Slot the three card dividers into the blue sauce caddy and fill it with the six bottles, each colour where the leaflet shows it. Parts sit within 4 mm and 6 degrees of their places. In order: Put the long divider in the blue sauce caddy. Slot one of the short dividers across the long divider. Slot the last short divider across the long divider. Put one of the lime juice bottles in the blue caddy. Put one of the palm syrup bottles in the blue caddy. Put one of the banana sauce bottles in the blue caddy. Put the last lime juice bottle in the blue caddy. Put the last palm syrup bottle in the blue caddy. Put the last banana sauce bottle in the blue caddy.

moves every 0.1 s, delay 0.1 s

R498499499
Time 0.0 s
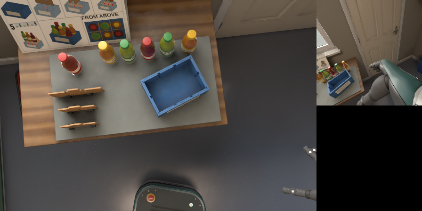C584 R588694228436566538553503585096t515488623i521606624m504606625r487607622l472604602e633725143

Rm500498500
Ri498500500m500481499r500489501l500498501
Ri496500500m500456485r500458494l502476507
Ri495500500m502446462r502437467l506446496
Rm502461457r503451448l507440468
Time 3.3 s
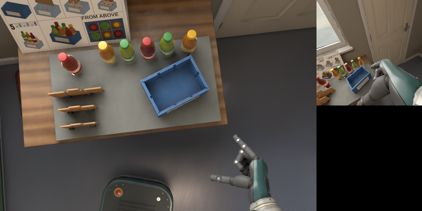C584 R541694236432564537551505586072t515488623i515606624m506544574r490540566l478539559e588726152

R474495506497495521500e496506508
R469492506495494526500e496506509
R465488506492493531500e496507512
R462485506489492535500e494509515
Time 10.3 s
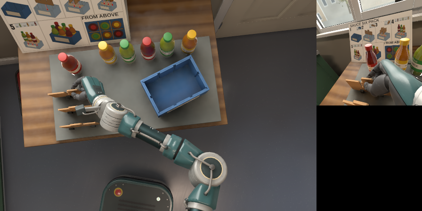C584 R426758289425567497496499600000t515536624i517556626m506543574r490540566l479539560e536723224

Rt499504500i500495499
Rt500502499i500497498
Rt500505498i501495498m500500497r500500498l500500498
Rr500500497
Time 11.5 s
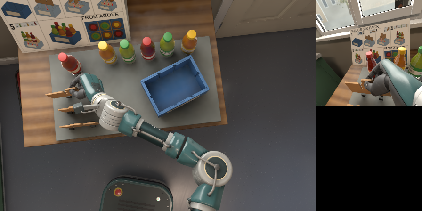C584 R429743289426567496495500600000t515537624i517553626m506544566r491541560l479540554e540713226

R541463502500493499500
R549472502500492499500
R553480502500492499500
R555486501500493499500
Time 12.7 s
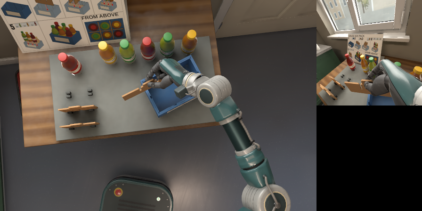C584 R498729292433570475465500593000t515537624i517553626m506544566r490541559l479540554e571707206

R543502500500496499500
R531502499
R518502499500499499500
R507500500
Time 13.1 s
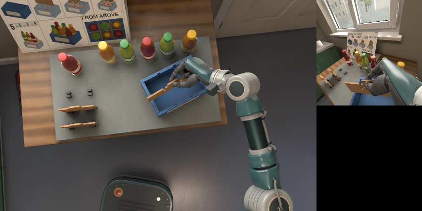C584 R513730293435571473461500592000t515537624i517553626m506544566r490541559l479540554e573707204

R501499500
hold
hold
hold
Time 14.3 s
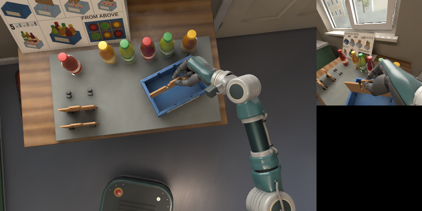C584 R513730295437575479466497594000t515537624i517553626m506544566r490541559l479540554e574707203

R500508499e500501500
R499508499
R497505498
R495503498
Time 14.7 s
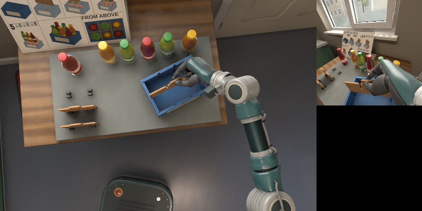C584 R513734295437574479466498594000t515537624i517553626m506544566r490541559l479540554e574708203

R496505498
R498508498
R501508499500500501500
R502506500500500502500
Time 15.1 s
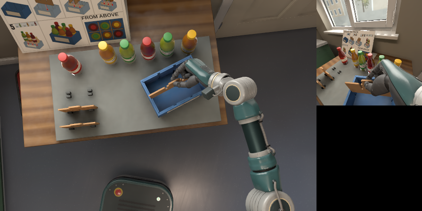C584 R512737294436574479466497594000t515537624i517553626m506544566r490541559l479540554e574709202

R501503500
hold
hold
hold
hold
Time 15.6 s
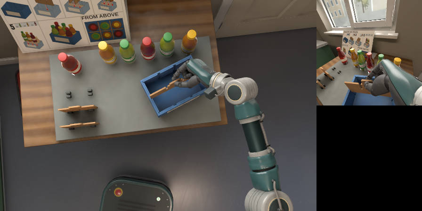C584 R513737295435573479466497594000t515537624i517553626m506544566r490541559l479540554e574710202

R500509500499500501500
R502518501498500503500
R501525500
R500525499
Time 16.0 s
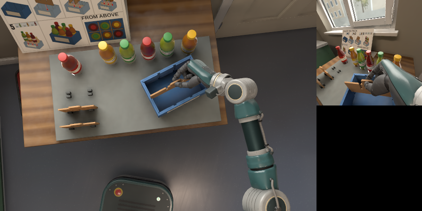C584 R514744295433571478466498594000t515537624i517553626m506544566r490541559l479540554e572714203

R499524499
R499521499
R499517499
R498511498t501503499
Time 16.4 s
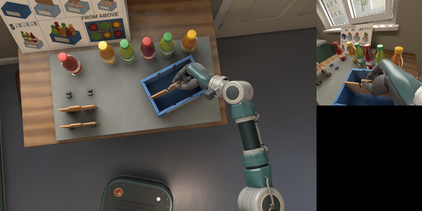C584 R514753295433571478466498594000t515537624i517553626m506544566r490541559l479540554e571718202

R498505499t500501500i500498500
R499500499t500499500i500501500
Rt500499500i500502500
Rt500498500
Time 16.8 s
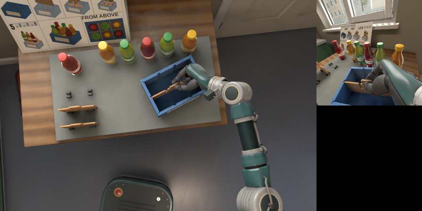C584 R514754295433571478466498594000t515536624i517553626m506544566r490541559l479540554e571719202

Rt500498500i499505500
Rt500494500i499510500m500500501r500500501l500500501
Rt500493500i498517499m500500504r500500502l500500502
Ri498514499m500500506l500500503
Rt500498500i499504499m500500502r500500502l500500502
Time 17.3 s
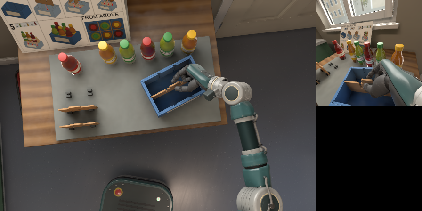C584 R514754295433571478466498594010t515529624i515565626m506543569r490541561l478540555e571719202

R498497499m500500502r500500502l500500502e500496501
R497487499i500496500m500500502r500500502e502491501
R494477498500501500500r500500502
R478477494500502500500m500500502r500500502l501500501
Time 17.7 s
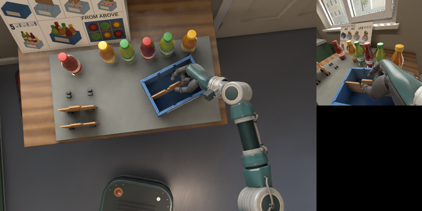C584 R513751295433571478466498594011t515528624i515566626m506543572r490541563l478540558e572716202

R461483490500503500500m500500502
R449491487499505500500r500500501l500499501
R446497486499507500500r500499501l500499501e500493503
R446501486500507500500e498491506
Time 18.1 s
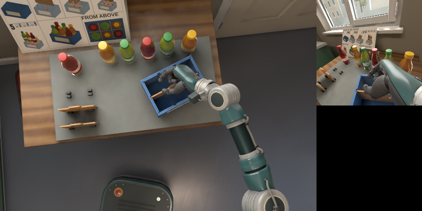C584 R497745291432571481472499596010t515528624i515565626m507543574r490541565l478540559e573713202

R446502487500507500500
R446502487500507500500
R446502486500506500500
R446503486500506499500
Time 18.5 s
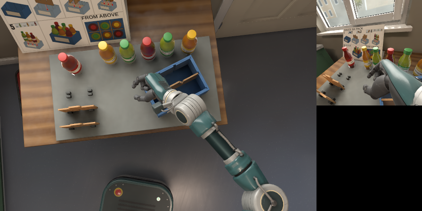C584 R475746285431571488481499598010t515528624i515565626m507543574r490540566l478539559e569709207

R446504486499507499500
R445504486499507500500
R446503487500507500500
R448503487500506500500
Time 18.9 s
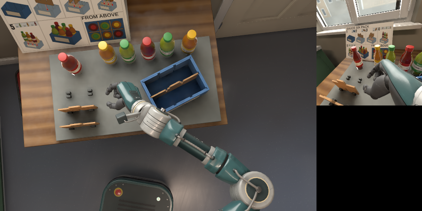C584 R452748280430571493490500599010t515528624i515565626m507543574r490540566l478539559e558714215

R452502488500505500500
R462502490500503500500e472511512
R474501493
R487501496
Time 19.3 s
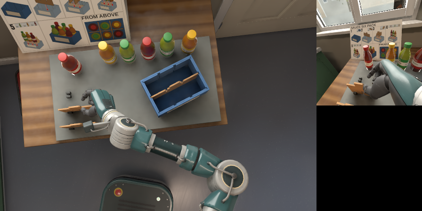C584 R434749275430571497496500600010t515528624i515565626m507543574r490540566l478539559e546720220

hold
hold
hold
hold
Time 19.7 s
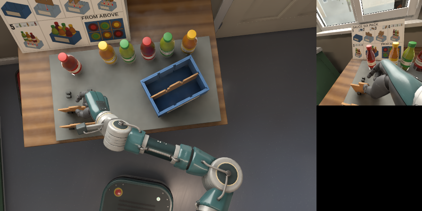C584 R432749275429571497496500600010t515528624i515565626m507543574r490540566l478539559e545720221

R497509498
R495519498t500501501i501496500
R495522498t500503501i501494500
R497518498t500504500i501494500
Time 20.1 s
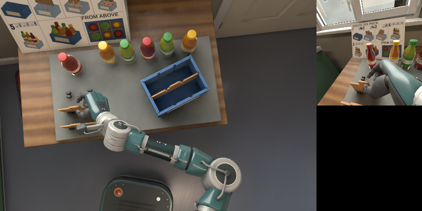C584 R431754274430571497496500600009t515529624i516563626m506543574r490540566l478539559e544724220

R499511498t500506500i501494500
Rt500505500i501494500
Rt499505500i500494500
Rt500505500i500494500
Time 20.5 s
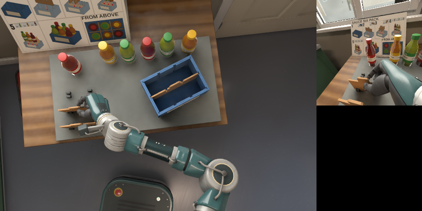C584 R431757274429571497496500600000t515535625i517555626m506543574r490540566l478539559e544726219

Rt500505500i500496499
Rt501504499i501495499
Rt500506497i501492497m500500497r500500498l501500498
R498498499r500500497
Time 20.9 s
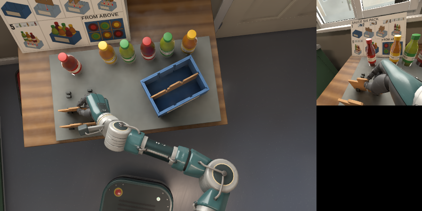C584 R431757274429571497496500600000t515537625i516553626m506543574r490540565l478539559e544726219

R498488500t500509498i501492498m500500497r500500497l501500497
R500476500t501510498i501495499m500500497r500500497e502484506
R509465502501502499500m500500497r500500497l500500498e511476505
R520462504500504499500
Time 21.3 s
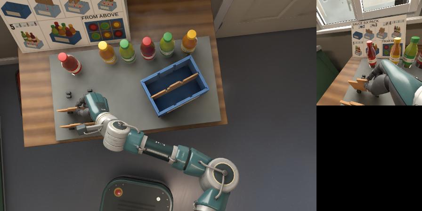C584 R432751274430571497496500600000t515536625i517552626m506543570r490540562l479539556e546720221

R530467505500509500500i501493498m500500497r500501498l500501498
R536475505500515500500
R541482506500519499500e520494490
R543485507499519499500e521493489
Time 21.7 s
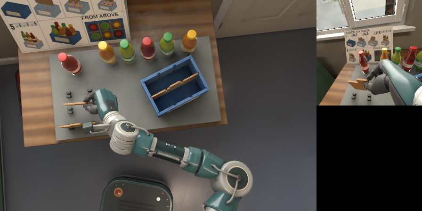C584 R445738277430571509513500599000t515536625i517552626m507543566r490541559l479540554e554716217

R545487508499519499500e521494488
R547488508500519499500e520494487
R548488508500519499500e519493487
R548487508500519499500e517492488
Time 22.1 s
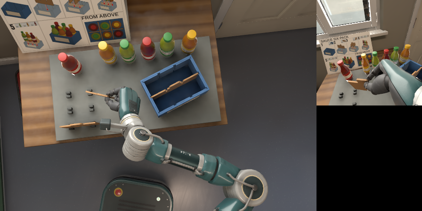C584 R466733282436572527540500592000t515536625i517552626m507543566r490541559l479540554e563713212

R547487508500519499500e515492489
R547487508500520499500e515492489
R547487508500520499500e513492490
R547487508499519499500e511493491
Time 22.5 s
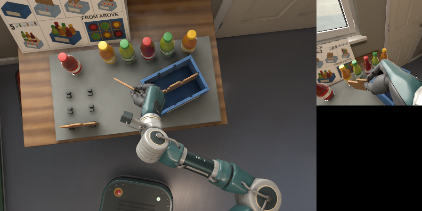C584 R487728287447572544564500577000t515536625i517552626m507543566r490541559l479540554e569709207

R546488508499519499500e510493492
R544489508500519499500t502509497i501494498m500501500r500501499e506493495
R539493507500519499500e504495497
R535497506500519499500e500498500
